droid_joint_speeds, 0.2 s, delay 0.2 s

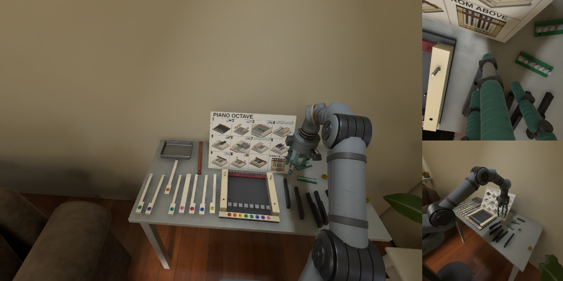R joints 39 -31 51 70 -18 70 -87, 641 -156 105, 0 2 -100, 86 -50 -1, 57. Torso joints 738. Base. Camera 24 176 799, 74 6 -67, 8 -100 0

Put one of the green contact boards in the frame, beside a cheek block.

[-0.09, 0.44, 0.41, -0.73, -0.13, 0.37, -1.11, 0.55, 0.000, 0.000, 0.000, 0.00]
